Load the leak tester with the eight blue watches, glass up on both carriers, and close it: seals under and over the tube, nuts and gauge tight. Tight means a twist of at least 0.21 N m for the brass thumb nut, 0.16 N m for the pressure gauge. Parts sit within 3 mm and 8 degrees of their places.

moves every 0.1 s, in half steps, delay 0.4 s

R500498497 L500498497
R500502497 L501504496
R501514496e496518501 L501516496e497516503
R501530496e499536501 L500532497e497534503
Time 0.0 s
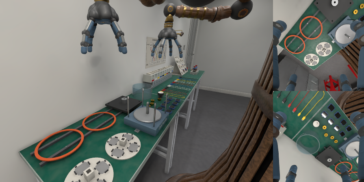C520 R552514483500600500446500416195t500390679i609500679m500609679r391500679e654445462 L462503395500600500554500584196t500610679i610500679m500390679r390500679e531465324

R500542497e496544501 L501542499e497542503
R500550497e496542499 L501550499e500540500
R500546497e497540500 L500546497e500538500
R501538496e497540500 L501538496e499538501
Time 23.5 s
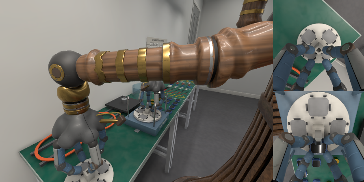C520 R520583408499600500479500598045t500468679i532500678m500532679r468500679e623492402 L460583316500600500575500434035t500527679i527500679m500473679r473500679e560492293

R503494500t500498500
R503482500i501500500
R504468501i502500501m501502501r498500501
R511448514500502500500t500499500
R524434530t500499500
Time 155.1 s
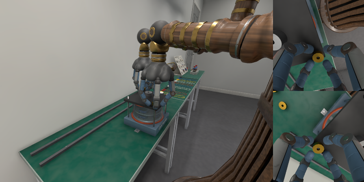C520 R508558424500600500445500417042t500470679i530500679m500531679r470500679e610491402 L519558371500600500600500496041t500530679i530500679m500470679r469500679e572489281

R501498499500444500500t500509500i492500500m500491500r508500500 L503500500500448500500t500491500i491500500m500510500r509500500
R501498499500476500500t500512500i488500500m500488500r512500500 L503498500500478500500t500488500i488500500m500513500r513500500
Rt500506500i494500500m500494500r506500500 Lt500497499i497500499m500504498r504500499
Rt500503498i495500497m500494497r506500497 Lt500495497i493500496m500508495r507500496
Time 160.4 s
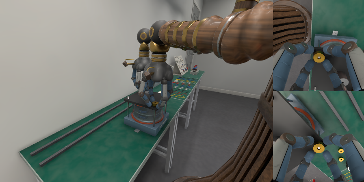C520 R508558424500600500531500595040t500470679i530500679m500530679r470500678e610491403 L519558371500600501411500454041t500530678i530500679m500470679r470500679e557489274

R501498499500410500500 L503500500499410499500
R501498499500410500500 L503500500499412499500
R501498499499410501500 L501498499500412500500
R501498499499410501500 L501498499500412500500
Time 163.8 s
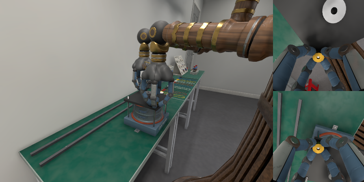C520 R508558424500600500536500407022t500479679i521500679m500521679r478500679e610491402 L519558371500600500543500590024t500522677i522499678m500479678r479500678e578489285

R501500499500594500500 L503498500500586500500
R501500499500594500500 L504496499500586500500
R501500499500592500500 L504496499500586500500
R501500499500592500500 L504496499500586500500
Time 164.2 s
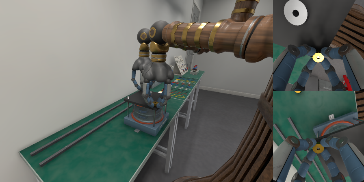C520 R508558424500600500475500403022t500479679i521500679m500521679r478500678e610491402 L519558371500600500586500551024t500522677i522500678m500479678r479500678e575489283

R503500500500592500500 L504496499500586500500m501511494
R503500500500592500500 L504496499500586500500
R503500500500592500500 L504496499500586500500
R503500500500592500500m499485492r514498493 L504496499500586500500
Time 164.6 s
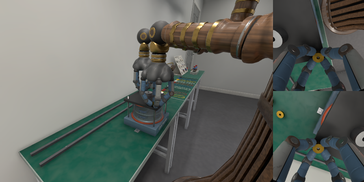C520 R508558424500600500412500453022t500479679i520500679m500521679r478500678e610491402 L519559371500600500598500478023t500521677i522500678m500479678r480500677e571489280

R503500500499592501500 L504496499500586500500
R504500499499592501500 L504496499500586500500e476500493
R504500499500592500500 L504496499500586500500
R504500499500592500500 L504496499500586500500
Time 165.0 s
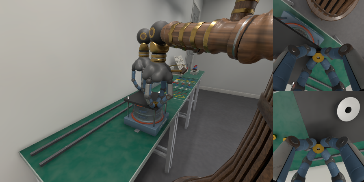C520 R508558424500600500403500522022t500479679i521500679m500521679r478500678e610491403 L519559371500600501562501422023t500521677i522500678m500479678r479500677e568489278

R504500499500592500500 L504496499500586500500
R504500499500592500500 L506496497499586501500
R504500499500592500500 L504496496499584501500
R504500499500592500500 L503496497500584500500m503510494
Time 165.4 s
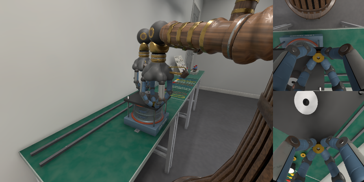C520 R508558424500600500442500581022t500479679i520500679m500521679r478500679e610491402 L519559371500600501500501400023t500522677i522500678m500479677r479500678e563489276

R504500499500592500500 L503496497500586500500
R504500499500592500500 L503496497500586500500
R503500497500592500500t500508496i488500494m500488494r510499495 L503496497500586500500t500495497i490502495m502508496r508499496
R503500497500592500500t500503498i496500498m500496498r504500498 L503496497500586500500t500498499i497500498m501503499r503500499
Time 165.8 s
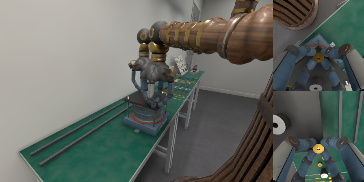C520 R508558424500600500510500600022t500479679i521500679m500521679r479500678e610491402 L519559372500600500438500422023t500522677i521500678m500479677r479501678e559489275

R503500497500592500500t500499500i501500500m500501500r499500500 L503496497500586500500t500501500i501500500m500499500r499500500e475498491
R503500497500570500500t500499500i501500500r499500500 L503496497501564501500t500501500i501500500m500498500r499500500
R503500497500534500500t500498500i501500500m499502500r498499500 L503498497501532501500t500501500i502500500m500498500r498499500
R503500500500486500500t500498500i502501500m499502500r497499500 L501498499500488500500t500502500i502500500m500497500r498499500
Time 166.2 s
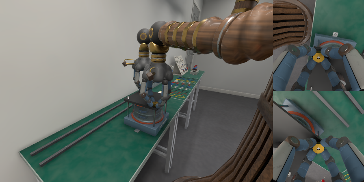C520 R508558424500600500573500568023t500479679i521500679m501521679r478500679e610491403 L519559372501600500402501478024t500523677i522500678m500479677r479501678e556489274

R503500500500440500500t500494500i506501499m499506499r494500500 L501500499500442500500t500503499i504500500m500496500r497499499
R503500500500416500500t500494500i509500499m500507499r494500500 L501500499500418500500
R503498500500410500500t500495500i507500499 L503498500500414500500t500501500
R501498499499410501500i503500500 L501498501499414499500
